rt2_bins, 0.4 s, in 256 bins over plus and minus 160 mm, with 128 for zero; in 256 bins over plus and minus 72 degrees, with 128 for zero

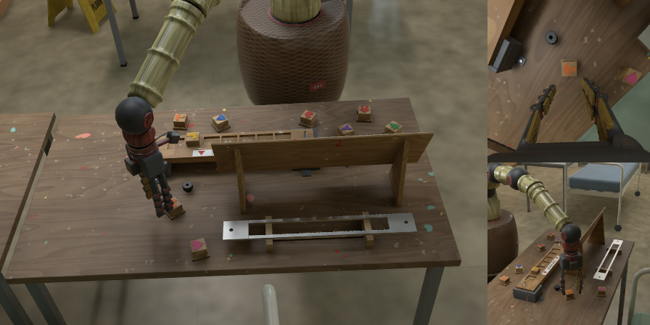R 553 -617 75, 0 0 -100, 95 31 0, 58. Base. Camera 1591 -682 1160, -69 20 -70, 35 94 -7

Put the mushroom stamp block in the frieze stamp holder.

0 121 154 106 128 128 127 174 128 128 128
